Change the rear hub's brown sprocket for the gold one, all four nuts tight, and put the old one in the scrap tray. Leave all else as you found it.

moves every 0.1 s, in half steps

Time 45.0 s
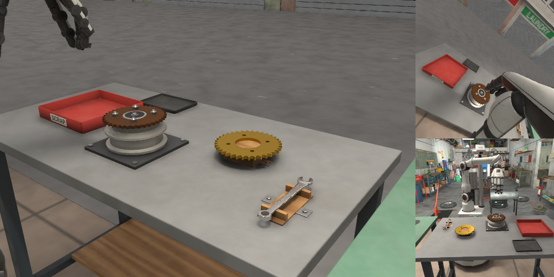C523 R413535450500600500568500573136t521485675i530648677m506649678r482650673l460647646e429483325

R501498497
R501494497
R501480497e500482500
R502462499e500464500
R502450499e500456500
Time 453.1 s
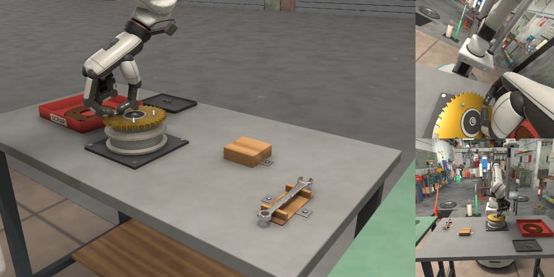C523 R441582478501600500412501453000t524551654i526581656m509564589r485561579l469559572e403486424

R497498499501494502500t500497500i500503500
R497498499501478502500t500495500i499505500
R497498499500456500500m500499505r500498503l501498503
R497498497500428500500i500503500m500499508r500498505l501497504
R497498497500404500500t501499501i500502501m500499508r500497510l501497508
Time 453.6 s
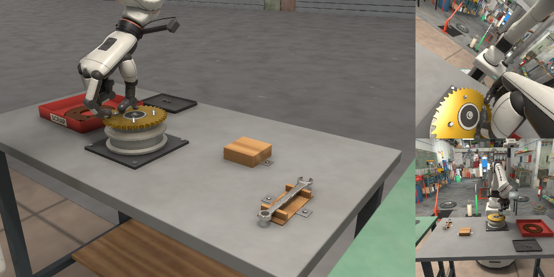C523 R441582478500600501440501420008t524546654i525586656m509563595r486559583l469557576e400487427

R499500496499396498500m500500509l500500505
R498498494499392498500m500499508r500500505l501499504
R498498494497392499500m500500503r500500503l501500502
R499498496497392499500m500500503r500500503l501500502
R501498496499394498500m500500502l501500503
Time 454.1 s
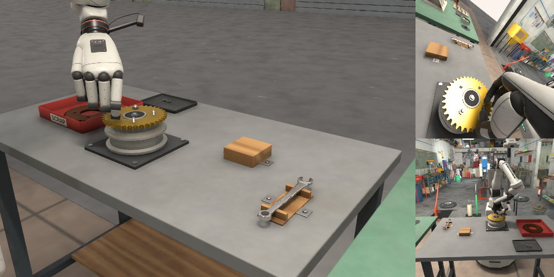C523 R441582477499600501536501407008t524545655i525587657m509562603r486558592l469556582e386479421

R501496496499394498500r500499502
R501496496499392498500
R501498497501392497500r500499501
R503498497502396499500l500500501
R501498497502398499500
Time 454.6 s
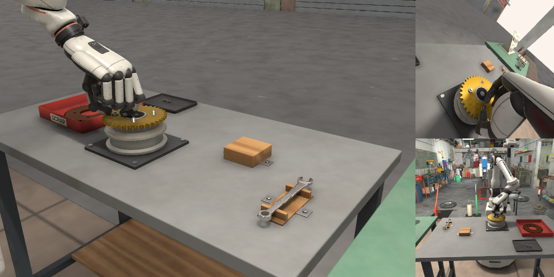C523 R442582477499600499598501481008t524545655i525587657m509562605r486557593l470556584e373471397

R501498497504402499500
R499498498504410499500i499500500
R501498497504426499500
R501498497504440501500
R502498499503452501500
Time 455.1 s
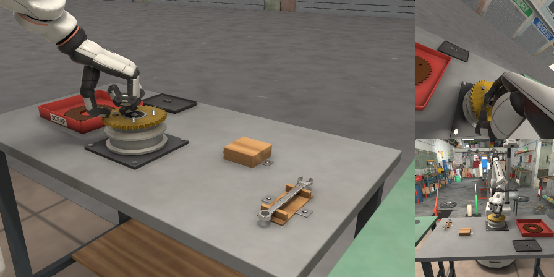C523 R442582477500600499586501552008t524545655i525587657m509562605r486557594l469556585e365470380

R502498499502460499500
R502498499504466499500
R502498499504470501500
R502498499503472501500
R502498499503474501500
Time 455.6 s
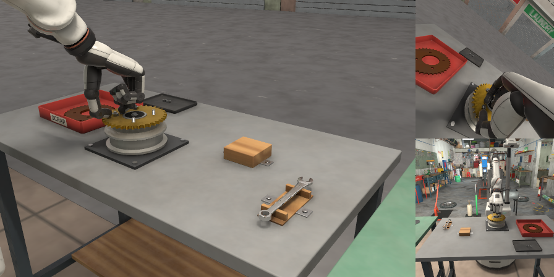C523 R443582477501600500566500575008t524545655i525587657m509562605r486557594l469556585e363470380

R502498499503474501500
R500498500501472502500
R501498502501470502500
R501500502501466502500
R500500500503462501500
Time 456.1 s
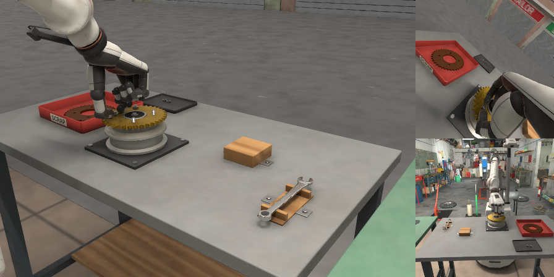C523 R443582477501600500541500591008t524545655i525587657m509562605r486557594l469556585e366470383

R500498500503456501500
R502498499501448502500
R503498501501442502500
R501500502501434502500
R499500503501422502500
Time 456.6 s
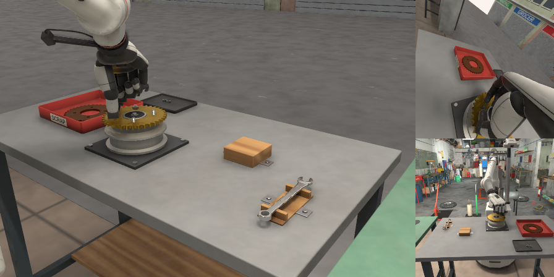C523 R443581478502600500486500599008t524545655i525587657m509562605r486557594l469556585e375470390

R498502501499412503500
R498502501497402503500
R498502501498404505500
R498502501498424505500
R497500499497450503500
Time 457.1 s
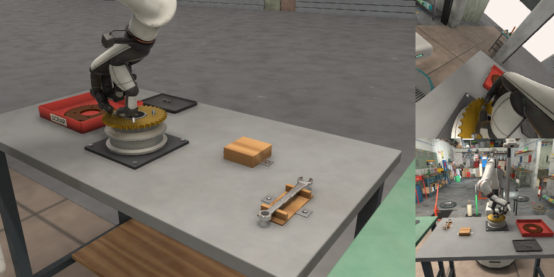C523 R443582479502600502422500562008t524545655i525587657m509562605r486557594l469556585e395476405

R499500496497476503500
hold
hold
hold
hold
R499500498t500502500i500498500
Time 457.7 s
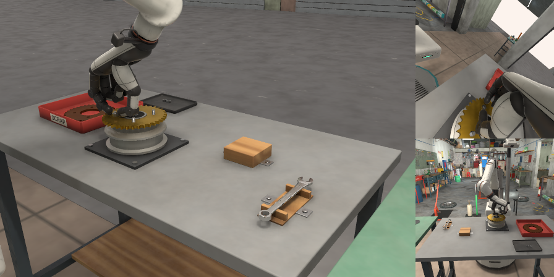C523 R442582478500600501415500553008t524545655i525587657m509562605r486557594l469556585e397478407

R499502498t500505500i501495500
R497502499500502500500
Rt500504500i501495500
R499500498t500503500i500495501
R499500498500504500500t500498500
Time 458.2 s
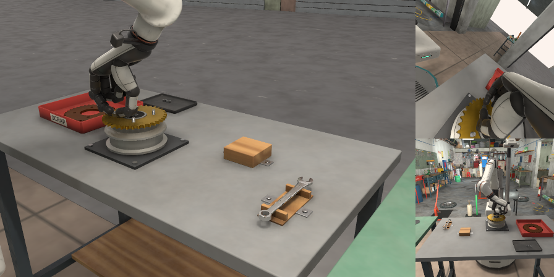C523 R442582479500600500416500554000t524550655i526581657m509562605r486557594l469556585e397478407

R501500497500520500500t500499499i499500500
R501500497499542498500t500502498i500499498m500500499r500500499l501500499
R503500497499568498500t500504498i500498498m500500496r500501496l501500497
R502498495502588499500i501497499m500500495r500500496l501500496
R502498495504592499500m500500495r500500496
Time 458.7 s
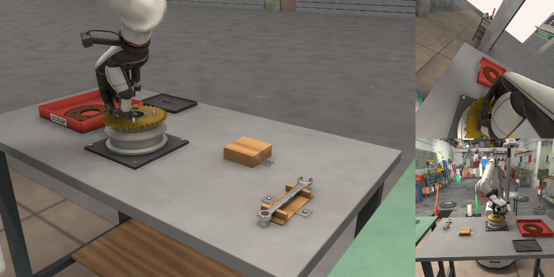C523 R443582478499600499451501587000t524550654i526580656m509562601r486557590l470556582e388473399

R502498493503588497500t501503499m500500496r500501497l500501497
R500498494501580497500i500497499r500501497l500501497
R500498494501572497500m500500498
R499498496501562496500r500501498
R499500496501552496500m500500498l501500499
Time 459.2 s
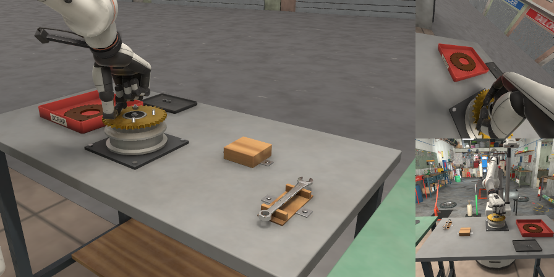C523 R443582478499600500522501598000t525551654i526580656m509562597r486558586l469557578e370470387

R499500496501544497500r500501498
R499500496501538497500r500501499
R499500496499534496500
R499500496499532498500m500500501
R499500498499528498500r499500501
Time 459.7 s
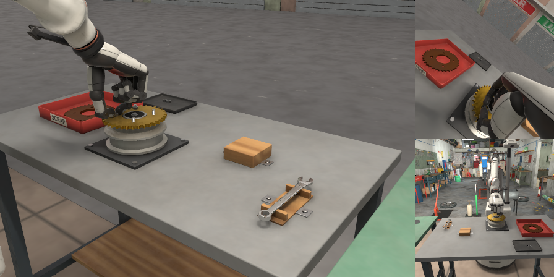C523 R443582477499600500556500583000t525551654i526580656m509562596r486559585l470557577e365470381

R497500499499524498500
R499500496499524498500t500502500
R499500496500524500500
R499500498500526500500
R499502498499528498500
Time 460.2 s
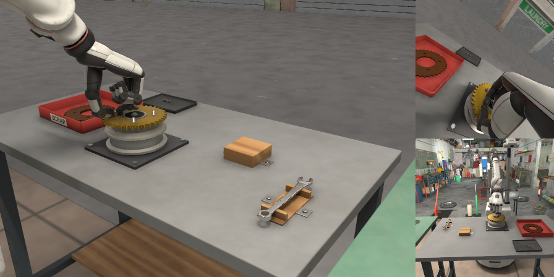C523 R443582477499600501574500567000t525551654i526580656m509562596r486559586l470557578e364470379

R497502497499532498500
R497500497498536501500
R499502498498544501500
R499502498497552499500t500501500i501495498
R497502497497568499500
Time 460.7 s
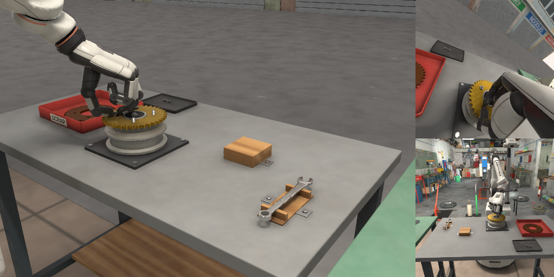C523 R442582477499600501594500535000t524552654i526580656m509562596r486559586l470557578e366470381

R497502497497586499500
R497502499497594499500
R496502499498598501500
R496504499496600501500
R496504501497608503500
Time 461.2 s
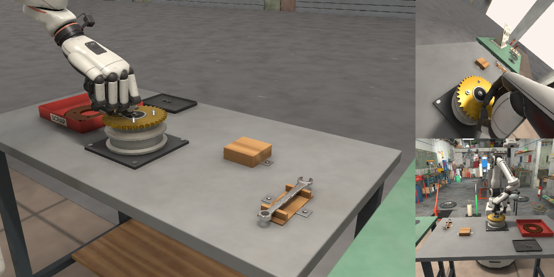C523 R442582477501600503591500458000t524551655i526579656m509562596r486559586l470557578e375472402

R496504501497608503500
R496504501497608503500
R497504503499608504500t502504498m500500499r500500499
R499506503499610504500t502506498i501495498m500500498r500501498l500501499
R499504503499606504500i501494497m500501497r500501497l500501498
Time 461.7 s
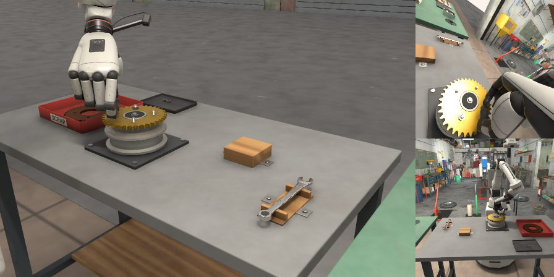C523 R441582477502600501500501400000t524551654i526579656m509562595r486559585l470557577e389482424

R501504504501606504500t502506498m500501497r500501497l500501497
R503504501501590504500t501507498i501493497m500501497r500501497
R503504501501566504500
R502504499503538503500i501492496m500501497r500501498l500501498
hold
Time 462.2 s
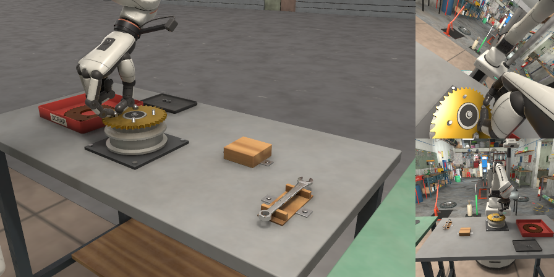C523 R441582478501600500434501425000t523551655i526580656m510564591r486560581l469558574e400487427

Rt502507497r500501498
R501504497501500502500
hold
Rt502506498i501493497
Rt501503499i501497499
Rt500499500i500501500
hold
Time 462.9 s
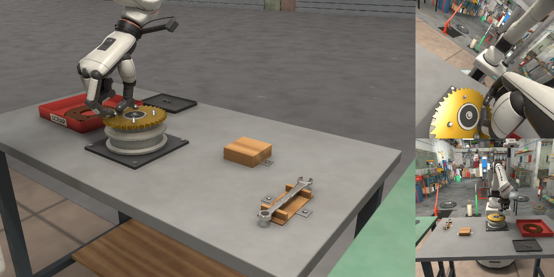C523 R441582478501600500433501426000t523551654i526580656m510564590r486561580l469559573e400487427

Rt500497500i499502500
Rt500497500i499503500
Rt500495500i499506500m500500501r500500501l500500501
Rt501494500i499510500m500498507r500500504l500500504
Rt501496500i499510501m500497510r500498505l501497507
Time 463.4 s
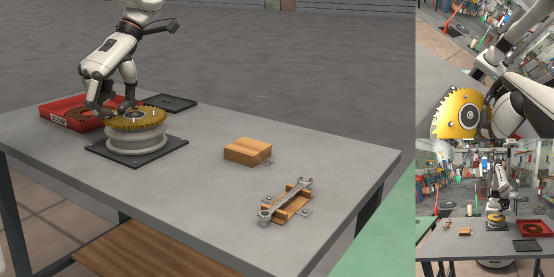C523 R441583478501600500433500426008t523545654i525586656m510564592r486561581l468559574e400487427

Ri499508501m499498511r500497510l501498504
Ri499505501m499500508l501498506
Rm499501505r499501505l501499506
R499498498t501499501m500500503r500500503l501498504
R498480501500498500500i500500502m500500502l501500502
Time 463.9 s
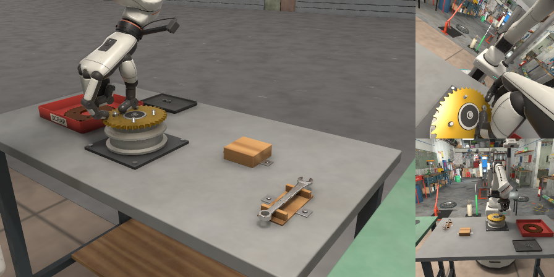C523 R441582478501600500433500426013t524544654i524593656m509562604r486559591l470556584e400487427

R501454504500494500500l500500501
R507450525501476502500t500501500i500496500r500499501l500500501
R517464551501452502500i500496499
R521484571498436501500
R525494580497426499500
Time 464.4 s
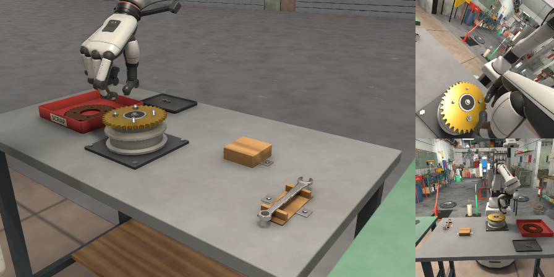C523 R444573488499600500460500408011t525544655i524591657m509562605r486557593l469555585e399491434

R528498588499418498500
R530498595499412498500
R533498597499410496500
R533500597501408496500
R532498599503408497500
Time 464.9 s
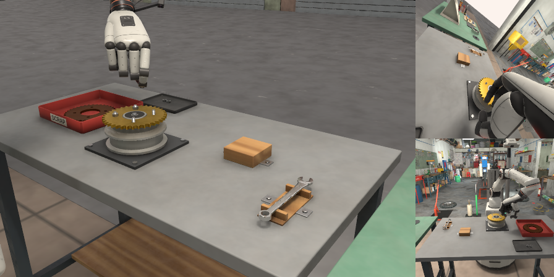C523 R452573510499600497531497405011t525544655i524591657m509561605r486557593l469555585e395502448

R532496601503408497500
R531496597502410495500
R530496593505412496500
R528498590507414495500
R527500586507418495500
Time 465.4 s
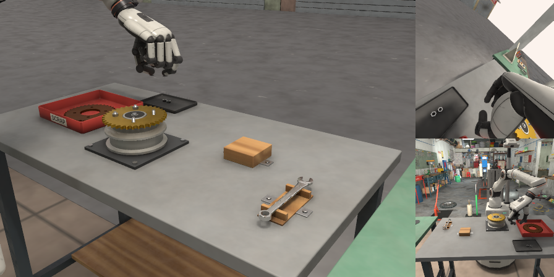C523 R460573537502600496592496461011t525544655i524591657m509561605r486557593l469555585e392502450

R525516580508424497500
R524534572508432497500
R518552549508454497500
R508560521508480497500
R501554504
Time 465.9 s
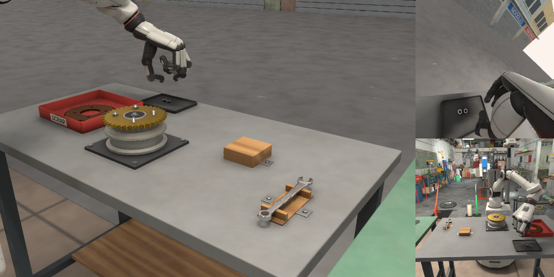C523 R466584555505600499598495517011t525544655i524591657m509562605r486557593l469555585e394503450

R499542498506498500500
R499522498
hold
hold
hold
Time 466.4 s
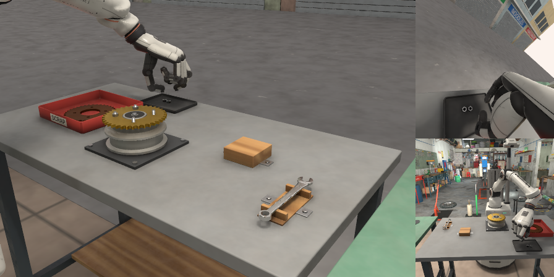C523 R466590555505600502598495518011t525544655i524591657m509562605r486557593l469555585e394503450

hold
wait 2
R496516512500504500500
R494532525500508500500
R492540526
R495534517500504500500
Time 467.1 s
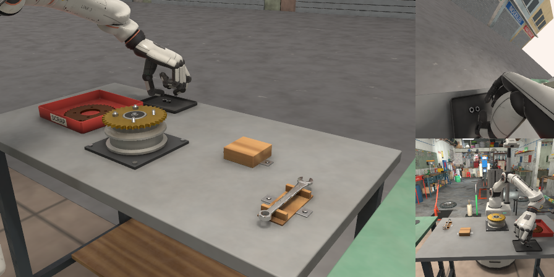C523 R465596560505600501599495514011t525544655i524591657m509562605r486557593l469555585e395509455

R498524507
R500518500
R499514498502500499500
R499510498
R499504498
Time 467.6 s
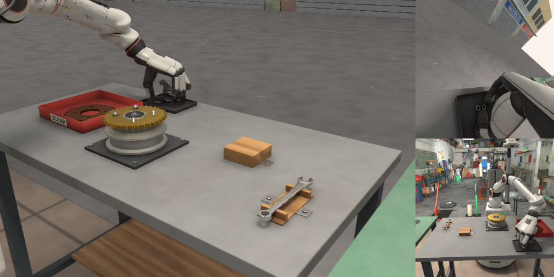C523 R465601561505600501599495513011t525544655i524591657m509562605r486557593l469555585e395512456

Rt500498500
Rt500500499i501497498m500500499r500500499l501500499
Rt500503499i501494498m500500496r500500496l501501496
Rt500504499i501494498m500500495
Rm500500495r500500496l501501496
R501498497t500502500i500498500m500500495r500500496l501501496
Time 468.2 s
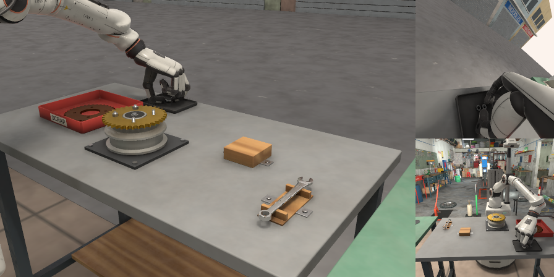C523 R465602561505600502599495513005t524547653i526585655m509561600r486557589l470556581e395512457

R501496497m500500496r500500496
Rt500501500i500499500m500500496r500501496l500501497
Rt500502500i500498500m500500496r500501496l500501497
Ri500498500m500500496r499501496l500501497
Rt500502500i500498500m500501497r499501497l500501497
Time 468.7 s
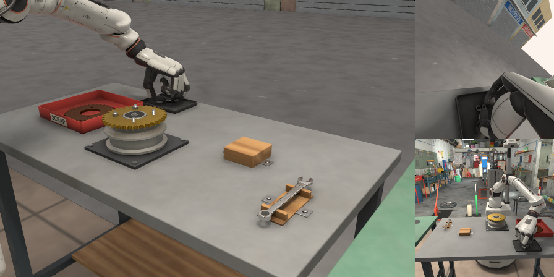C523 R465602561505600501599495513001t525549653i526582655m509561593r486558583l470558575e395512457

Rt500503502i500498502m500500513r500499511l500497510
Ri500497502r500499512
Rt500499501i500497501
Rt500500499i500499499m500501502l501500502
Rt500503498i500498498m500501497r500501497l501501497
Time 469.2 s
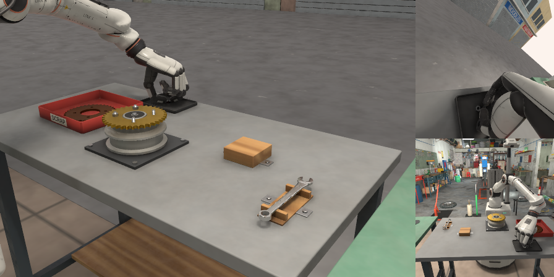C523 R465602561505600502599495513000t524550655i526580657m509561605r486557594l470555585e395512456

R499498496m500499495r500500496
R499492498t500504499i500497499m500500495r500500496l501501496
R501488497m500500495r500500496l501501496
R501484496m500500495r500500496
R501480496t501503499m500500496r500501496l500501497
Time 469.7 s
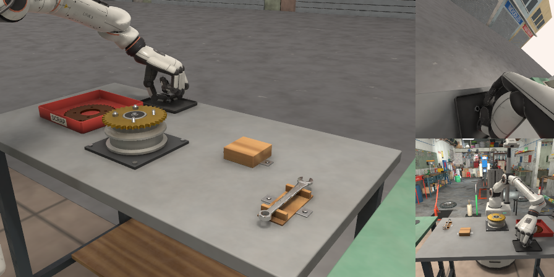C523 R465600561505600501599495513000t524552654i526580656m509562598r486557588l470557579e395512456

R500474494m500500496r500501496l500501497
R498472488t501504499i501497499m500501496r500501496l500501497
R497468480
R497466474m500502498r499502498l500501498
R497476480
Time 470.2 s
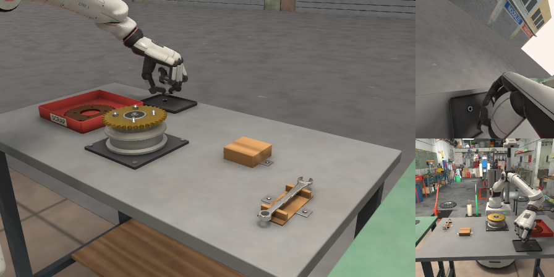C523 R464593557505600502599495513000t525553655i526580657m509563592r486558583l470558575e394506452

hold
hold
R501500497
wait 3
R501496497
hold
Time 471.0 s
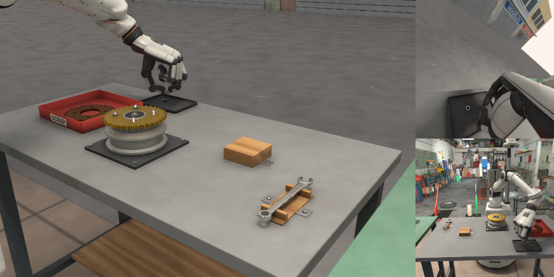C523 R464592557505600501599495513000t525553655i526580657m509564592r486560582l469559574e394505452

hold
hold
R497474480
R495450462
R493426445
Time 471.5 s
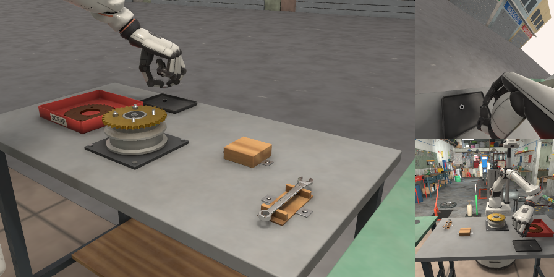C523 R463585551505600502599495513000t525553655i526580657m509564592r486560582l469559574e392500448

R491422435498496501500
R491428422498480501500
R490448414498464501500
R489470412500450500500
R491488416501442502500
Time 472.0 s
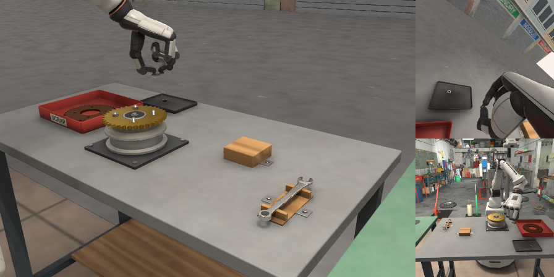C523 R461571530506600503590494543000t525553655i526580657m509564592r486560582l469559574e387480423

R492496426499444503500
R495496440499452503500
R496498453501462502500
R498498458501468502500
R498498465501472502500
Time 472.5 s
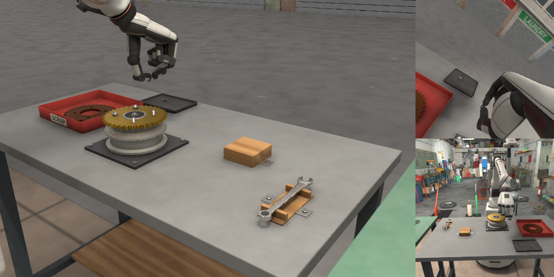C523 R460571516504600504566494575000t525553655i526580657m509564592r486560582l469559574e383474406

R497498469501476502500
R497500469501478502500
R497500469501476502500
R497498469501476502500
R497498469501476502500
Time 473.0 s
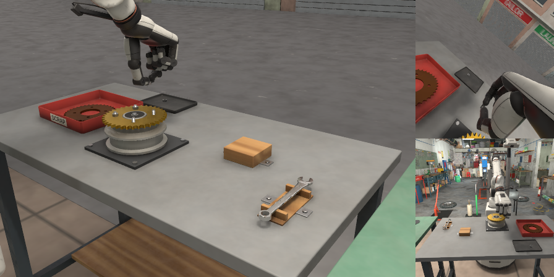C523 R459571508504600505548494588000t525553655i526580657m509564592r486560582l469559574e382472401

R497498467499474503500
R498500465499470503500
R498500458501466502500
R496500455501464502500
R495500451499462503500
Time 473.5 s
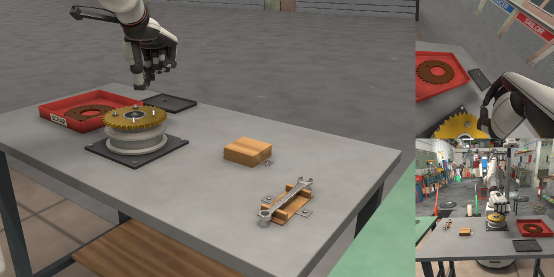C523 R458571499503600506523494597000t525553655i526580657m509564592r486560582l469559574e382472398

R495500446499456503500
R495500440499450503500
R493500434499444503500
R493502428497440503500
R494504424497438503500
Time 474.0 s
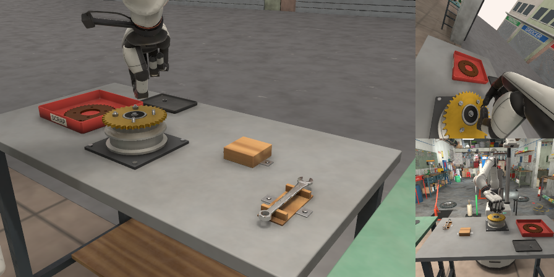C523 R457571481501600507469494595000t525553655i526580657m509564592r486560582l469559574e387473397

R493508428497442503500
R495512438495450504500
R496522459493466505500
R497530475495482504500
R498530488495490504500
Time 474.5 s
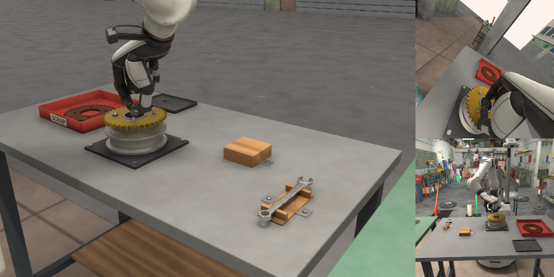C523 R456577469498600506439495579000t525553655i526580657m509564592r486560582l469559574e395475399

R498522494
R499516498
R499510498
hold
hold
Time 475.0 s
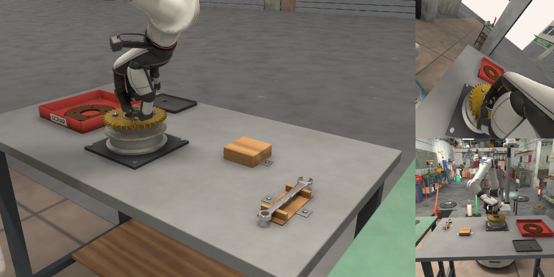C523 R456580469497600504439495579000t525553654i526580657m509564592r486560582l469559574e398476400

Rt501503499i500496498r500501499
Rt501502499i500497498m500499501r500500501l501499501
R499500498500508500500m500499503r500499502l501499502
R499500498500528500500r500499503
R499500496500550500500i500497499m500500503l500499502
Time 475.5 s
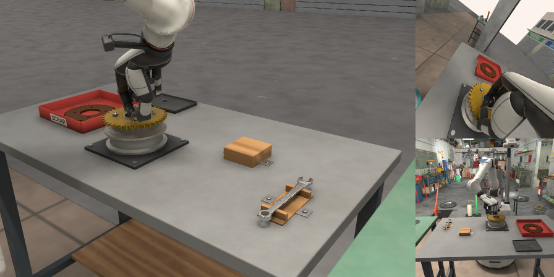C523 R456580469497600504447495584000t525552655i526580656m509563594r486559584l470558576e395475399

R500498494499572498500
R500498494501586497500
R498498494501586497500t501504499m500500499r500500499l501500500
R498498494501578497500i501496498m500500498r500501498l501501499
R498500494499566496500t501505498m500500497r500501497l501501498
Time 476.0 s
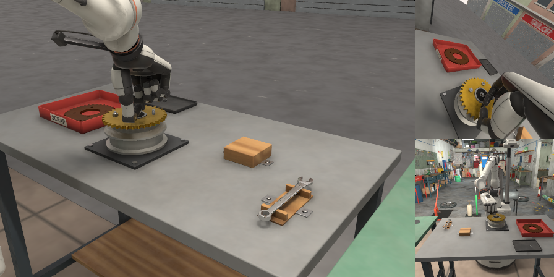C523 R456580468499600504516496599000t525552655i526580657m510563594r486559584l469557577e375470389

R499500496499558496500m500501496r500501497l500501497
R497500497499550496500r500501497l500501497
R497500497499542498500t500505498m500501497r499501497
R497500499499534498500
R499500498499530498500
